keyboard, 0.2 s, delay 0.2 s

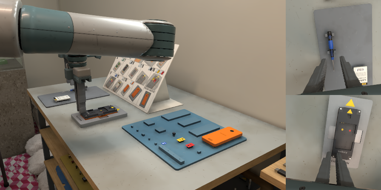R -230 360 874, 0 100 0, 55 0 -84, 13. L -348 340 1171, 0 100 0, 59 0 -81, 36. Base. Camera 402, 0 33 94, 100 0 0

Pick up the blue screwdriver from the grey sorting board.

R> r10
